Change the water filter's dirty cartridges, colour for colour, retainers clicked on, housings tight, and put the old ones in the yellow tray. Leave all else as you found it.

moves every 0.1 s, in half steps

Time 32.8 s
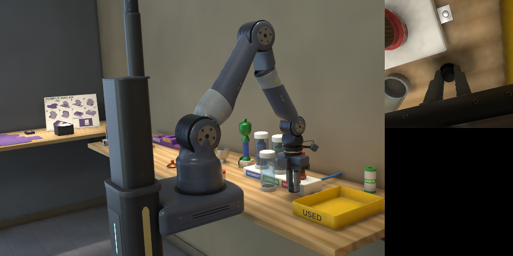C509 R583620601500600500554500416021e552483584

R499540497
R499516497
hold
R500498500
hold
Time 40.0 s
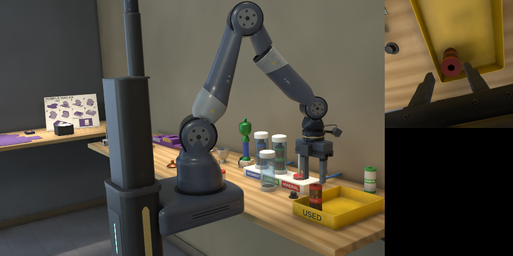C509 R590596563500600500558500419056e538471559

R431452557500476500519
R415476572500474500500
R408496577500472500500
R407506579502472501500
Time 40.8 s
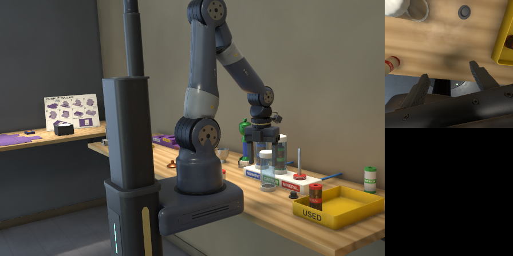C509 R553591593500600499585499447075e512464565

R407508579502472501500
R405508578502472501500
R407510579502474501500
R411510576501474503500
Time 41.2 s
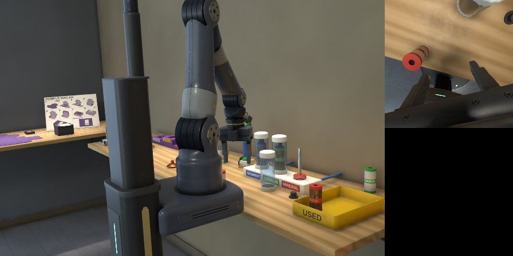C509 R533593610501600499594499465075e509464569

R418508571501476503500
R438506554501482503500
R461504534502488501500
R481502515
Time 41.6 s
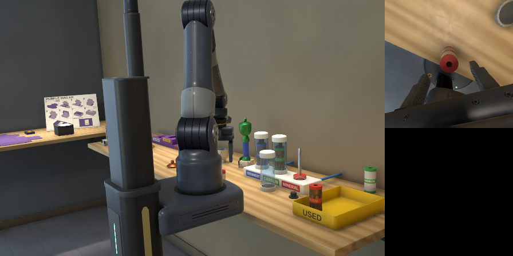C509 R520594620501600499598499478075e507465576

hold
R500500500
hold
hold
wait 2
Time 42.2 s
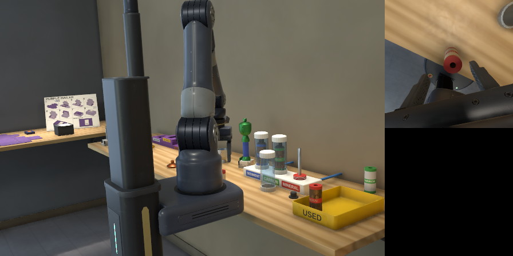C509 R518594622501600500598499479075e507465577

R502500501
hold
hold
hold
R505512494
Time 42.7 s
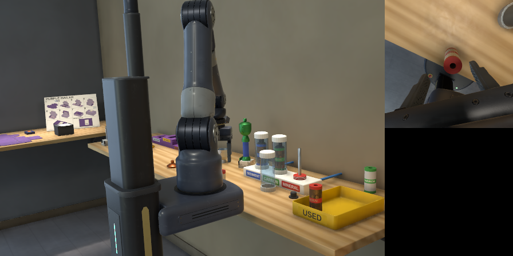C509 R518594622501600500598499479075e507466577

R510526489
R510548489
R507562495501500503483
R504554497
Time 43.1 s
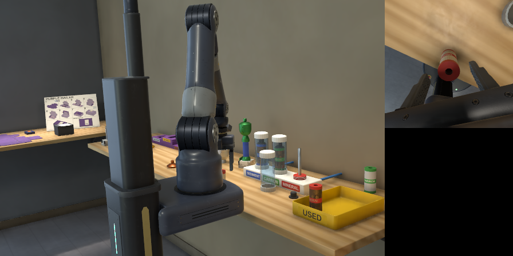C509 R520604620500600500598500479069e511469587

R501536498500500500500
R499518497
R501506498501500498478
hold
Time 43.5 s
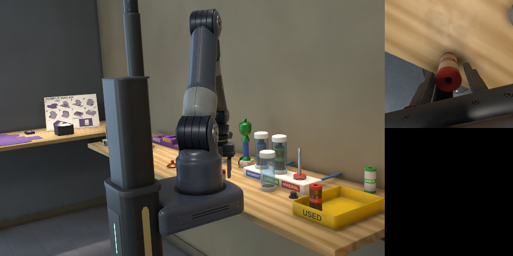C509 R520609621500600500598500479049e513471593

hold
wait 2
R499498497500500500495
hold
hold
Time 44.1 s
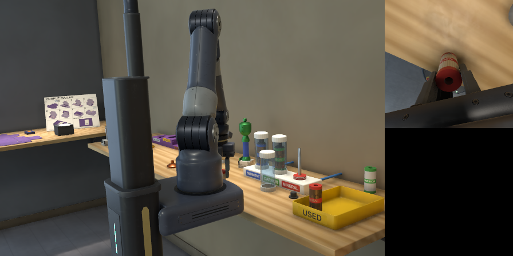C509 R520609620500600500598500479039e512471593

hold
R501484498
R501462498
R503432499500508500500
R504408500499516502500
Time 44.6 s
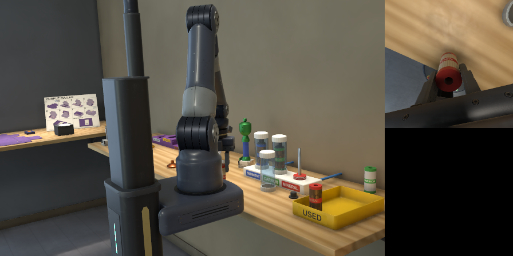C509 R520601620500600500597500477039e510467583

R513392500499522502500
R525386499500524500500
R543394499500526500500
R562402502500526500500
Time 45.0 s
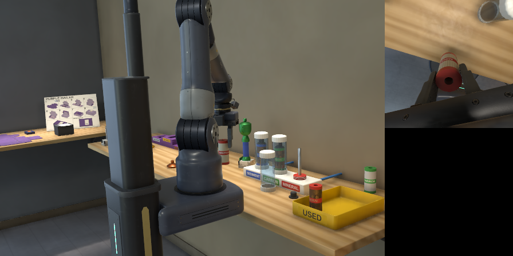C509 R525578621500600500592500460039e503463562

R581420503500526500500
R597440503498526499500
R610462503498528499500
R618482505498526499500
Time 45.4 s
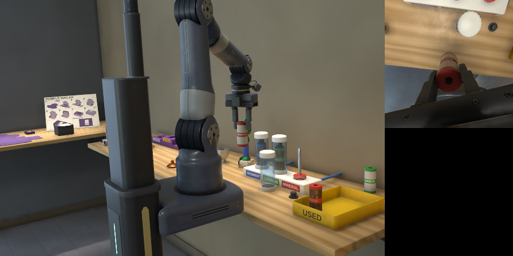C509 R545564622499600500582501443039e505463561

R621498504501526498500
R621508504501526498500
R621512504499526497500
R621512504498526499500
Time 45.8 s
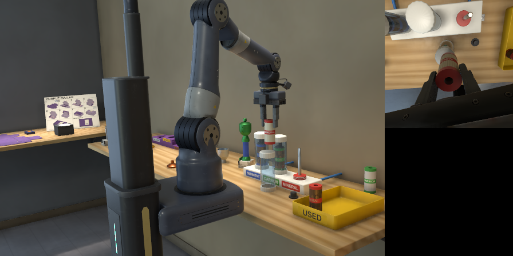C509 R571564624499600500569500428039e518466572

R613512502500526500500
R605512501501524498500
R577508503501516498500
R548504502501510498500
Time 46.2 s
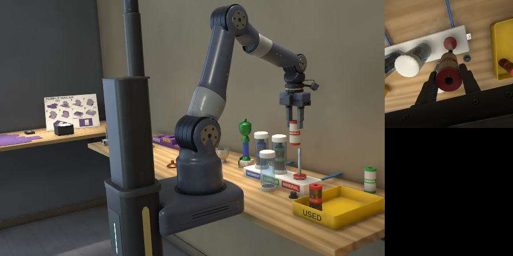C509 R592566625499600500556501417039e532471579

R522502500
hold
hold
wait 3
R496498498
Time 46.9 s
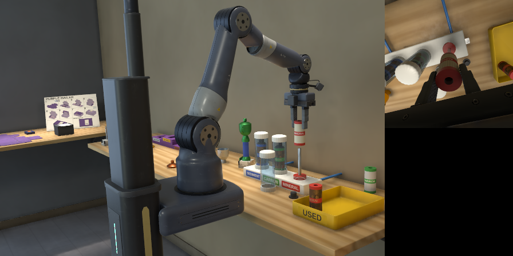C509 R595566625500600500555500416039e534472580

hold
hold
hold
R499510497
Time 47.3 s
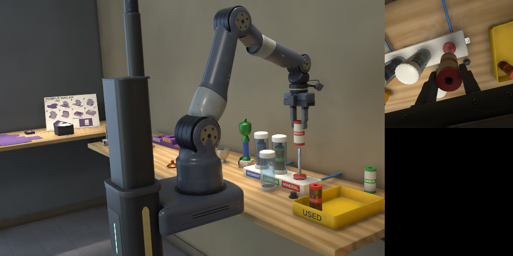C509 R595566625500600500555500416039e533472580

R497522496
R499532497
R499538497
R499560497
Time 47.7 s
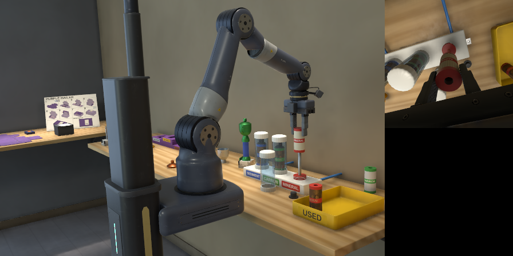C509 R594573625500600500555500416040e535473581

R498580499500502500500
R498586499
R499578497
R499558497
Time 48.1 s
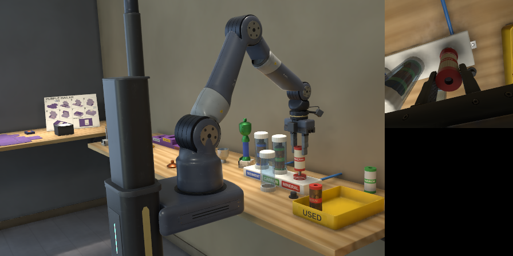C509 R594591625500600500554500416039e542478586

R499536497
R497516496
hold
hold
R499498497
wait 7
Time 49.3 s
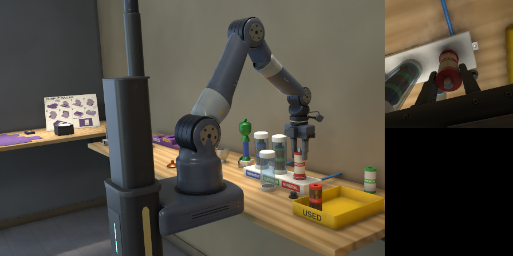C509 R594596625500600500554500416039e545480588

R499500497500500500517
hold
hold
R498496499
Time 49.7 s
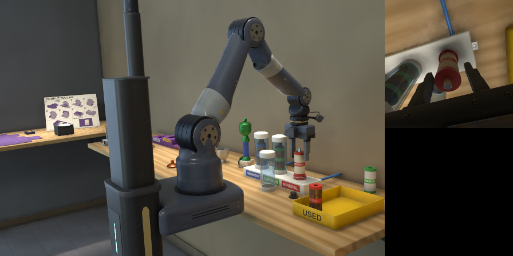C509 R594596625500600500554500416056e545480588

R498482499
R499464497
R499438497
R496422491
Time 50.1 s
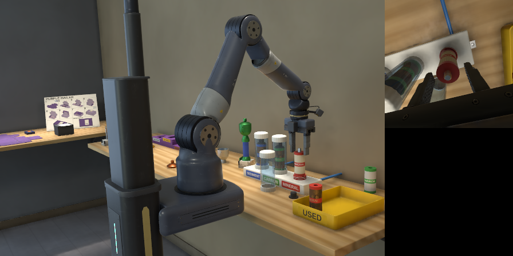C509 R594590624500600500554500416056e541477585

R487436476
R480468459500500500494
R476504450
R475526447
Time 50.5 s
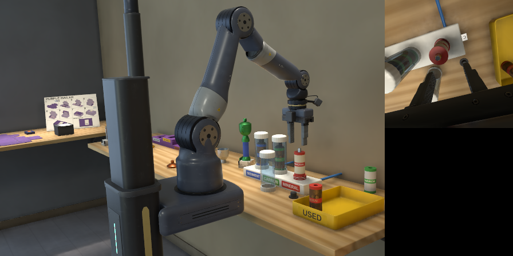C509 R591581617500600500554500416050e535472579

R476534454
R479538461
R478556458
R476578450
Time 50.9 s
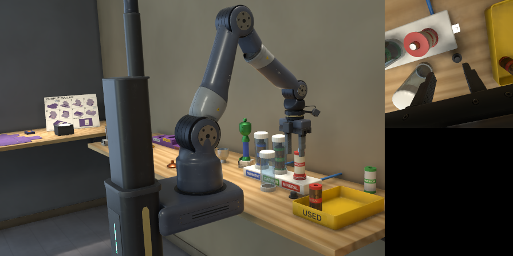C509 R586590608500600500554501416050e535472577

R478594455
R486596471
R492574485
R496546494
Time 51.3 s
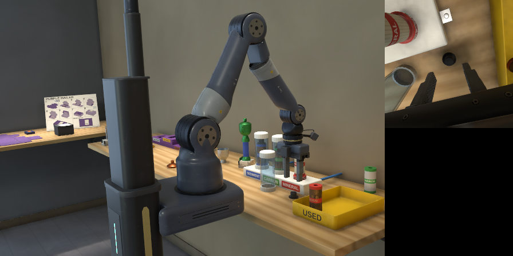C509 R583609601499600500554501416050e546478580

R499522497
hold
hold
hold
R498498499
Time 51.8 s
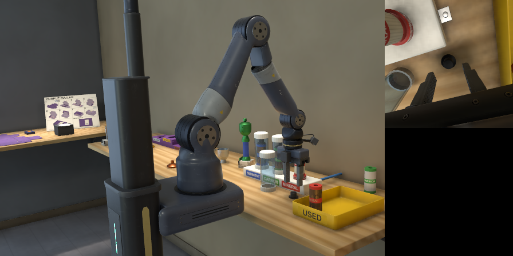C509 R583612601500600500554500416050e548480581

R498500499498500499483
R498508499
R500520500
R500536500
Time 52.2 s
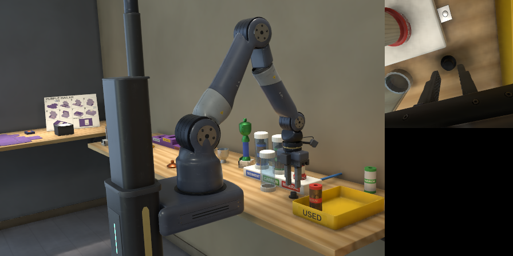C509 R583614601500600499554500416033e549481582

R500548500
R500542500
R501526498
R501512498
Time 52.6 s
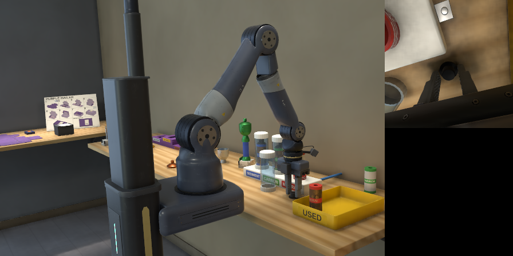C509 R583623601500600499554500416033e555486585

R500504500500500500467
hold
hold
hold
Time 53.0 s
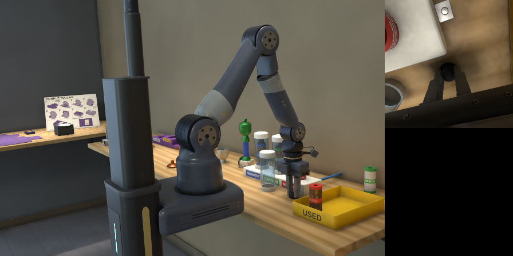C509 R583623601500600499554500416021e556487586

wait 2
R499482497
R500462500
R501430503
R502406505
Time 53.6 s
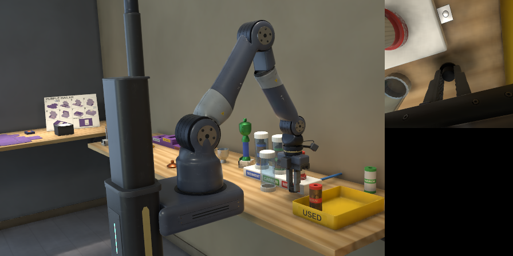C509 R583615601500600499554500416021e550482583

R506390514
R513388524502500501500
R518394536
R522406542
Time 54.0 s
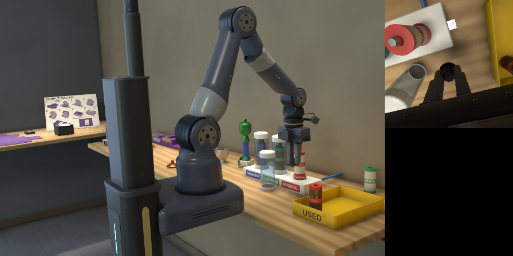C509 R586592607500600500554500416021e536472577

R520430541
R516454535
R519462538
R524462546
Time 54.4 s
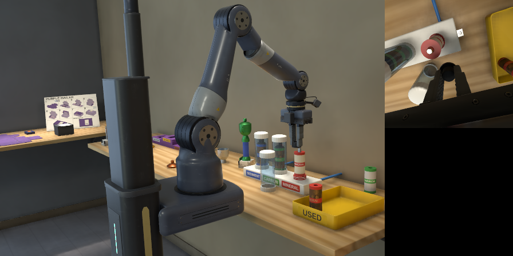C509 R590579615500600500554500416021e533471578

R525478548
R521502544
R513522527
R506530510
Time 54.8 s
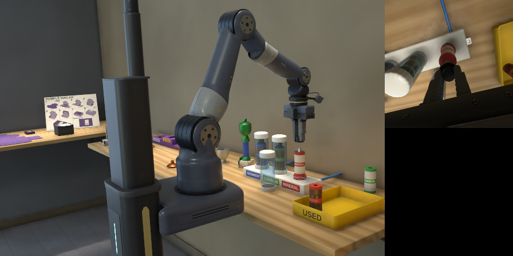C509 R594578624500600500554500416021e537475583

R500520500
hold
hold
hold
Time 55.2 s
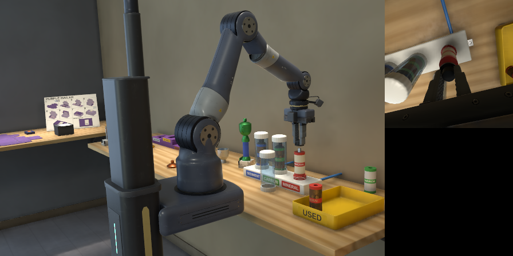C509 R594581625500600500554500416021e539475583

R498510499
R498520499
R499526497
R501526498
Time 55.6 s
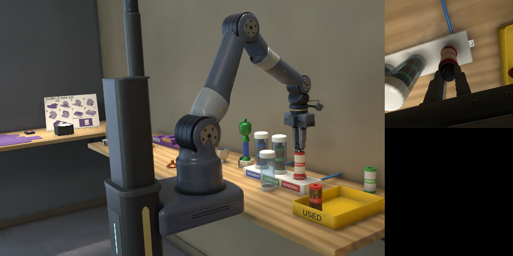C509 R594585625500600500554500416021e540476585

R499524497
R498522499
R498526499
R499532497
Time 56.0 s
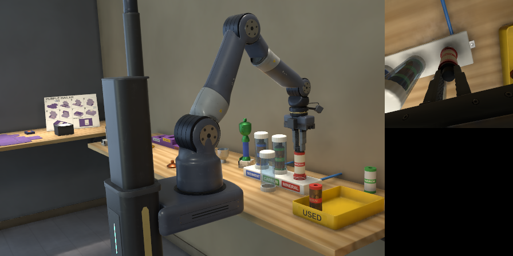C509 R594588625501600500554500416021e541477585

R499534497
hold
hold
R499516497
R499502497
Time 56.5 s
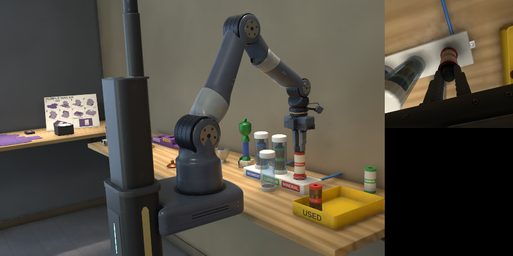C509 R594588625500600500554500416021e541477585

R499500497
R499500497500500500513
hold
hold
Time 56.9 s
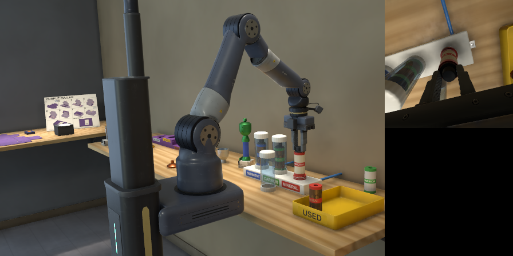C509 R594588625500600500554500416033e541477585

R499498497
R499496497
R499480497
R498460499
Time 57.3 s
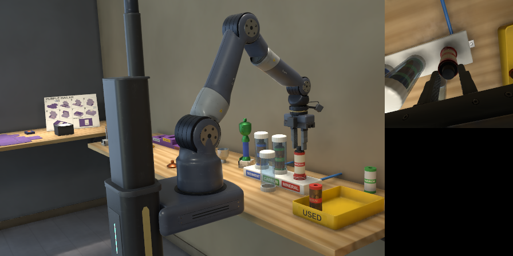C509 R594585625500600500554500416034e540477585

R487432500
R469420500
R440448499
R413492499499500502540
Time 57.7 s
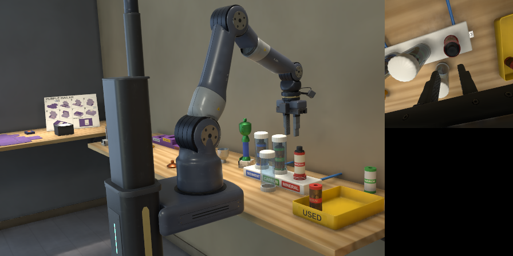C509 R585573625500600500554500416034e531471580

R398528503499500502540
R399544501500500500540
R422540499500500500538
R451526500
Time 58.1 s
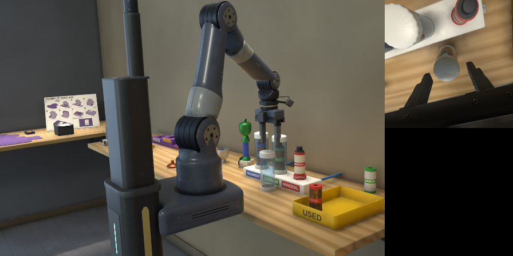C509 R566581625501600500554499416069e522468578

R478512500
hold
hold
hold
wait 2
